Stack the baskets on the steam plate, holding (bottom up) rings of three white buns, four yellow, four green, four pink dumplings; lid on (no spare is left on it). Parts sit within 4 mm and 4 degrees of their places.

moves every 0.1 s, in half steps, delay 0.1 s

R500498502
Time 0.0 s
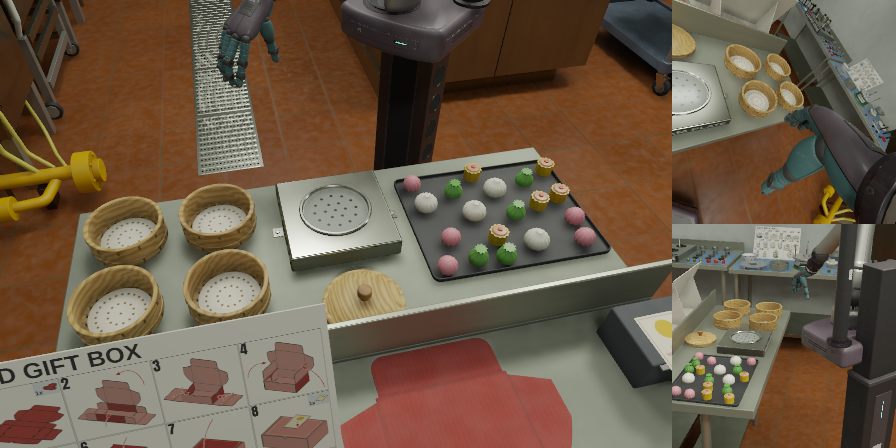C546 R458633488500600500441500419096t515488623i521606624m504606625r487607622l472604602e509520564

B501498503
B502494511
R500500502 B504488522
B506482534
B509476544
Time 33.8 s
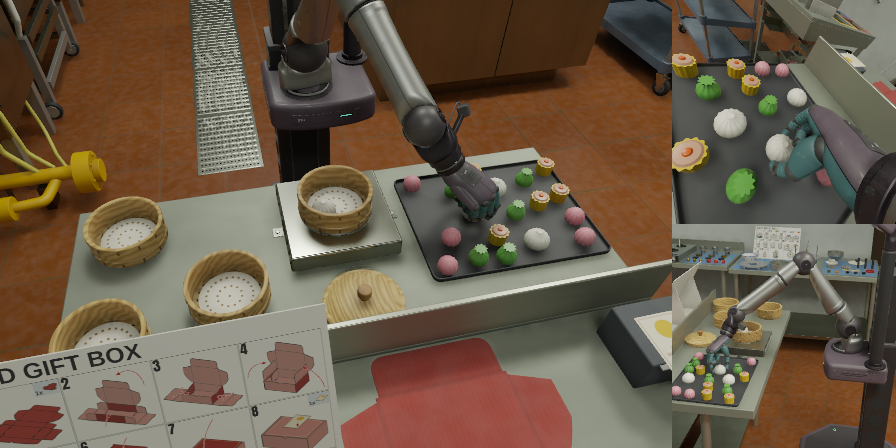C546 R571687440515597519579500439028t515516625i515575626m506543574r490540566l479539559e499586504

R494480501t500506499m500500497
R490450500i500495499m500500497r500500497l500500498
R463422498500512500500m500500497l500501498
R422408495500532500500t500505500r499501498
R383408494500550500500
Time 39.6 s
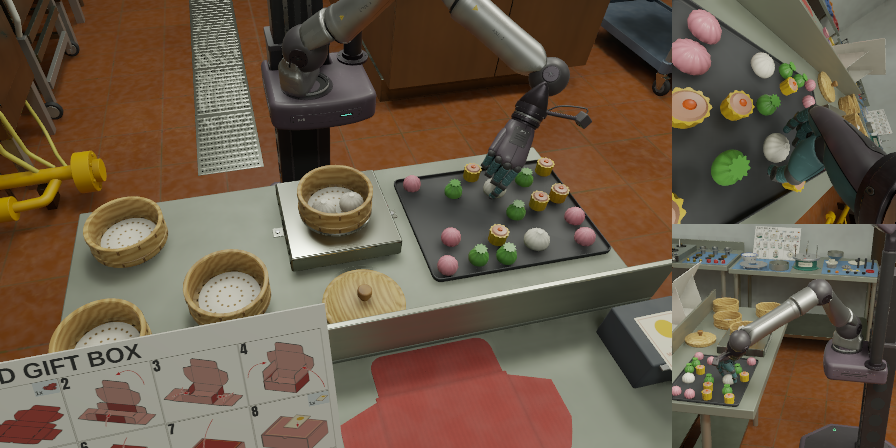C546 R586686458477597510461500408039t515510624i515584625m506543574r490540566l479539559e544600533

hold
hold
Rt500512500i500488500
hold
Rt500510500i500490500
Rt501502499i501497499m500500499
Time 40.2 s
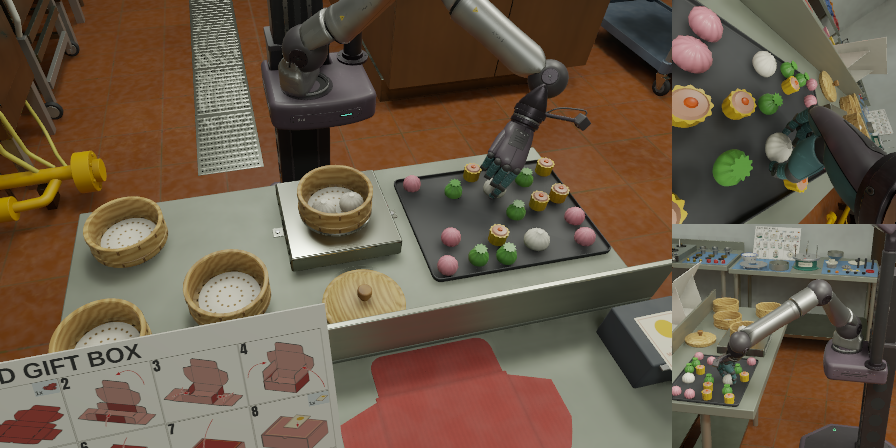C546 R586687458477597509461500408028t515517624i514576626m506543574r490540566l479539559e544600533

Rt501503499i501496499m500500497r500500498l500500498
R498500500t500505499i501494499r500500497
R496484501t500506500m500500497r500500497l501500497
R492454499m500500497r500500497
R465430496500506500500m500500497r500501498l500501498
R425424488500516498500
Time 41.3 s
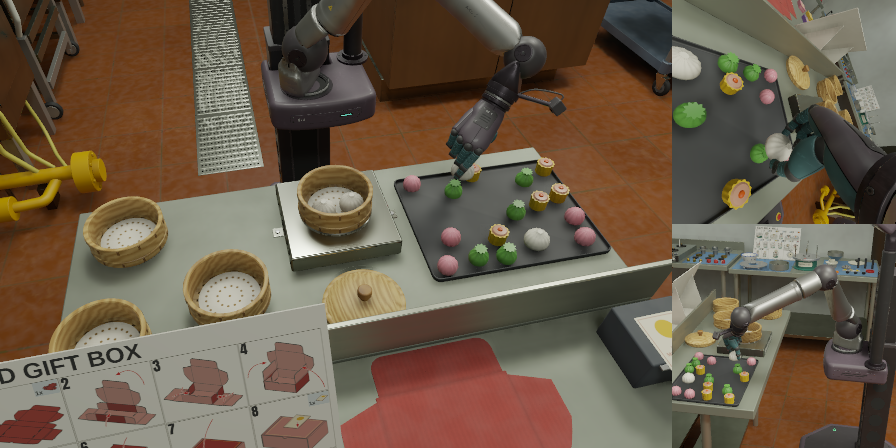C546 R562670454480597514443500418025t515518625i515574625m506543568r490541560l478540554e533589535

R348448477500538500500
R348448477500540502500
R348448479500540502500
R348448477500540502500
R346448478500538500500
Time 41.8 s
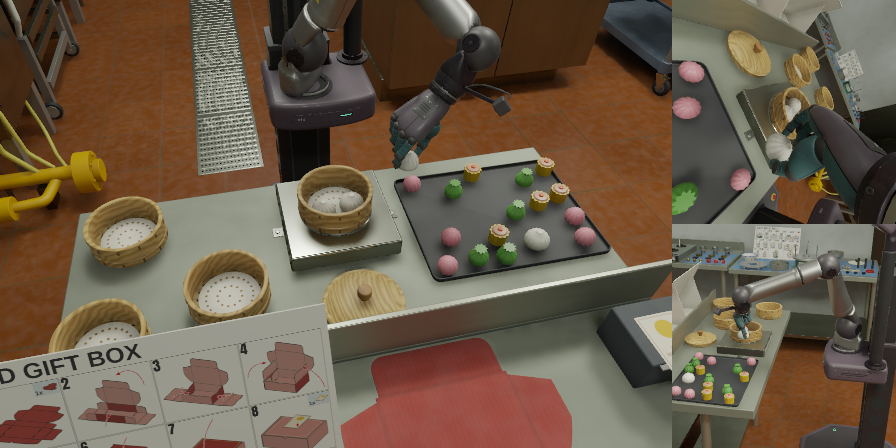C546 R531659449485597519423500437025t515519625i515574625m506543568r490541560l478540554e521581534

R346450478500538500500t500506499i500495499m500501499
R346456480500538500500
R363490483500538500500
R396544487500538500500
R436590493500532502500
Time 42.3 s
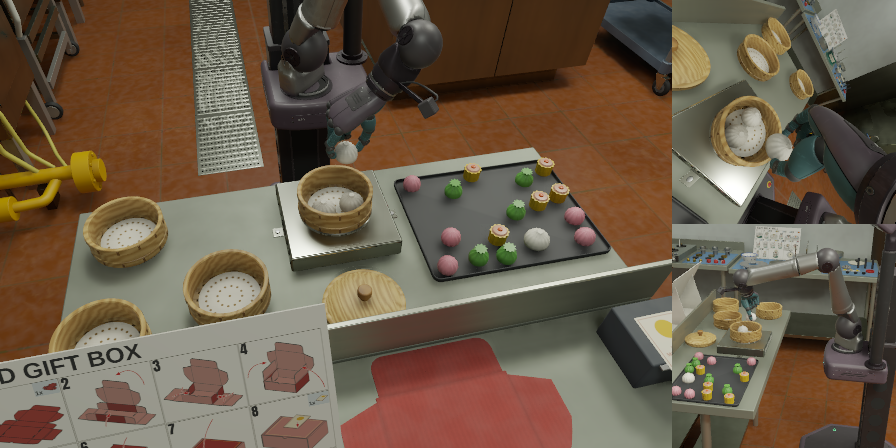C546 R501652444491597522408501460025t515520624i515574625m506544567r490541560l478540554e512577531

R467608496500520502500
R486602500
R494582503
R496558503
hold
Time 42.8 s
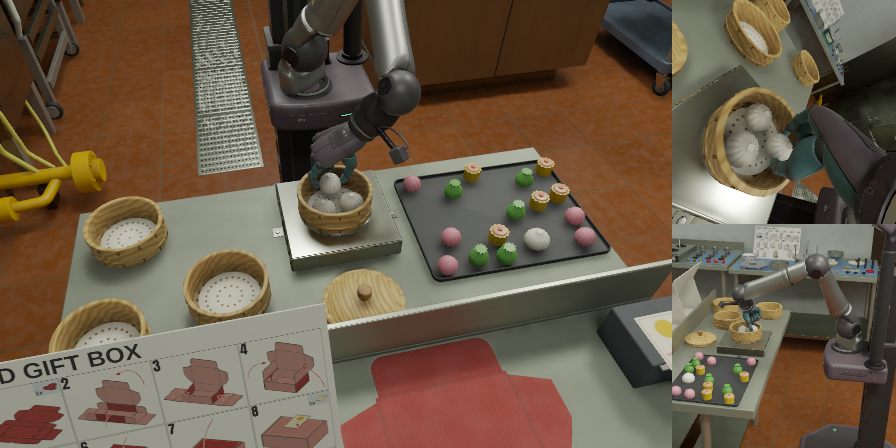C546 R496672444493597524404500471024t515520624i515574625m506544567r490541560l478540554e517583523

hold
hold
hold
R498500502t501503500i501496500
R498502502t500501500i500499500
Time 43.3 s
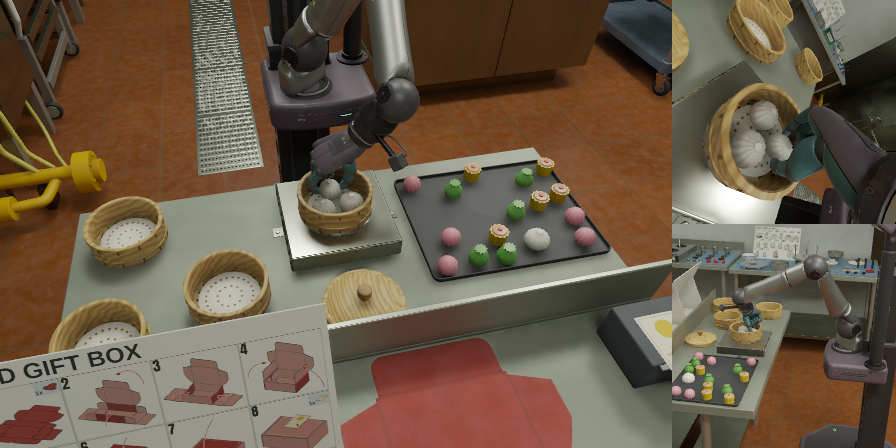C546 R496675443493597523404500471024t515520624i515574625m506544567r490541560l478540554e519584521

R498500502t500499500i500501500
R500494500t500497500i500503500
R498472500t500495500i500505500
R498446500t500491500i500509500m500499503r500500502l500500502
R498430502i500507500m500499505l501499503
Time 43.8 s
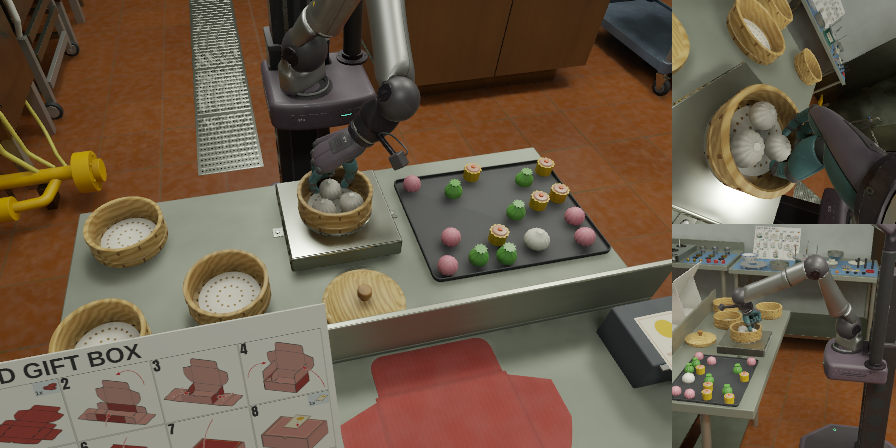C546 R496673443493597523404500471031t515516624i515578625m506544567r490541560l478540554e518584522

R498430502m500500505
R498450502500502500500m500500504r500500502l501499502
Rl500500502
Rr500500502
Rr500500502
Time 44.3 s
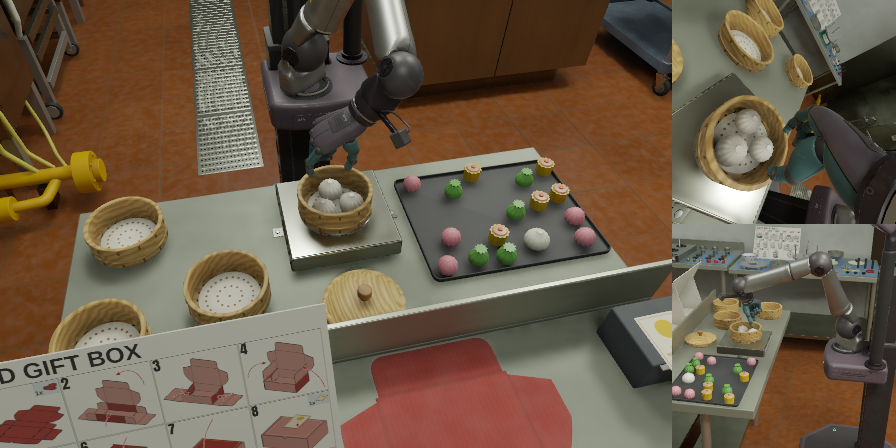C546 R496662444493597523404500472039t515509624i515584625m506543574r490541563l479539558e515581525

Rr500500502l500500501
hold
R502490498498494498500t500503500i500496500r500499501
R507474491495484495500t500505500i500494500m500500498r500500498l500501498
R512466488490470490500t500501500i501500500m500500501r500500501l501500500
R514468487485456484500i500502500m500500501
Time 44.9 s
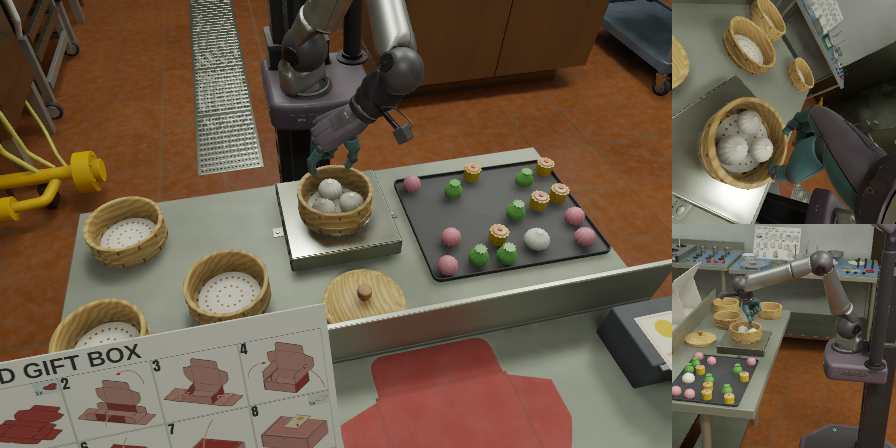C546 R497660443493597522406501467034t515513624i515579625m506543573r490541564l478539558e514580526

R514476487483446481500i500503500l500500501
R514482487482442479500
R514486487480440477500
R516488487480440477500
R514490487480438477500
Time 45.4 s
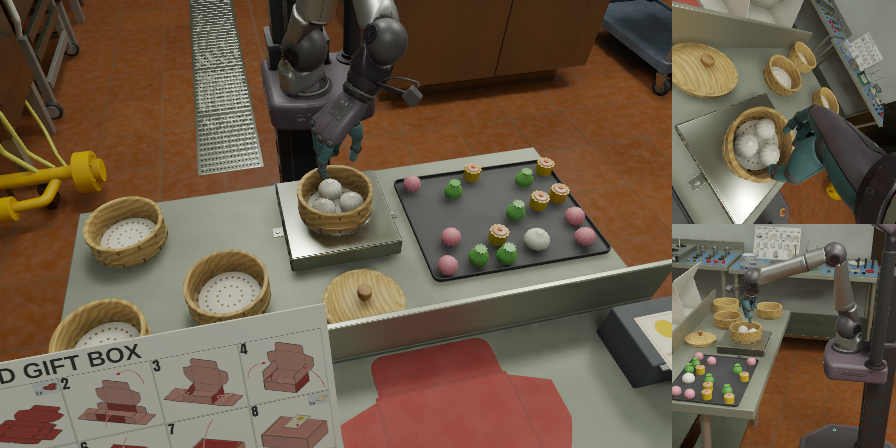C546 R501656439501600509426507434037t515511624i515583625m506543574r490541566l478539559e502573536

R516492485480438477500
R514498485480438477500
R514504485480440477500
R512512488480444479500
R509522490483450481500
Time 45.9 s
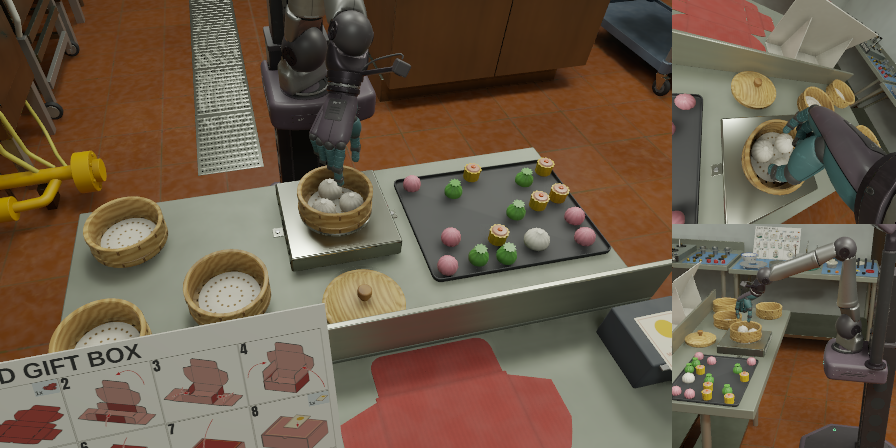C546 R505656435516599499462505407037t515511624i515583625m506543574r490541566l478539559e490569543

R503524493485464486500
hold
R498508498495492497500
hold
hold
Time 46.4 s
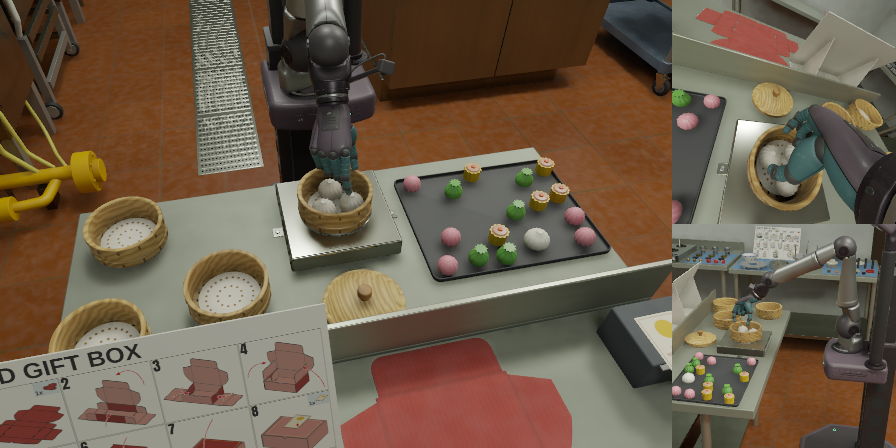C546 R506659434524597496482500402037t515511624i515583625m506543574r490541566l478539559e486569542

hold
R498522502
R498544502
R498564502
R498568502
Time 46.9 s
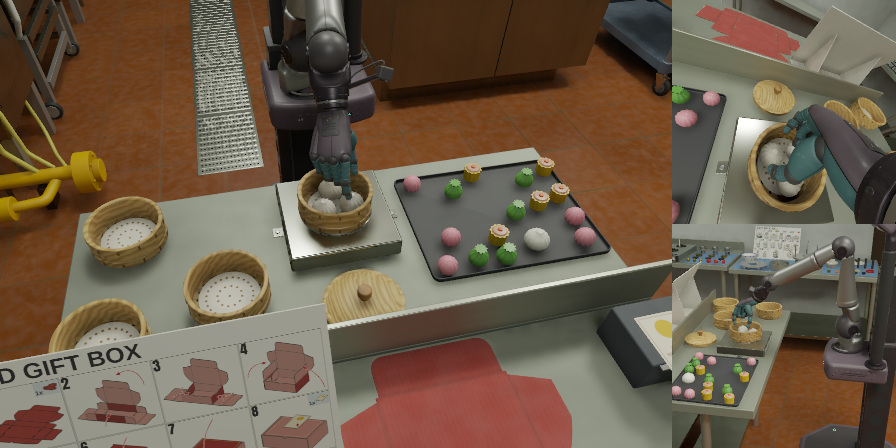C546 R506663434524597496482500402037t515511624i515583625m506543574r490541566l478539559e487569541

R498562502
R498550502
R498532502
hold
hold
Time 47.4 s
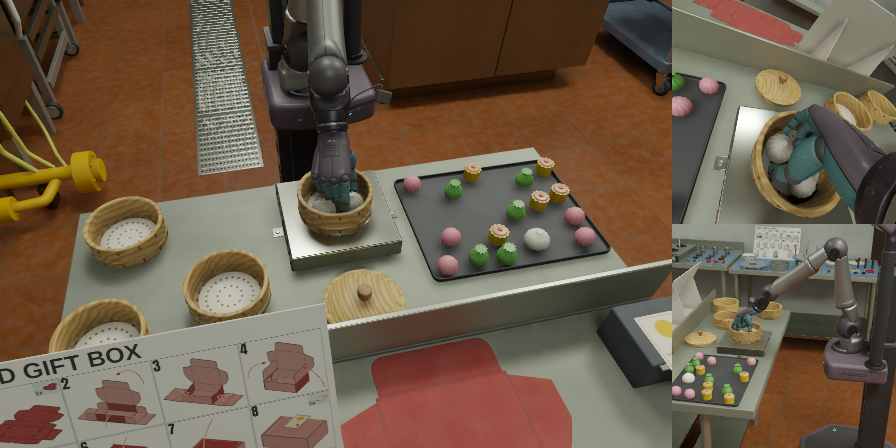C546 R506674434524597496482500402037t515511624i515583625m506543574r490541566l478539559e489571534

hold
hold
Rt500512500i500488500
Rt500505500i500496500m500500499r500500499
Rt500503500i500497500m500500501r500499500
Rt500501500i500497500m500501500
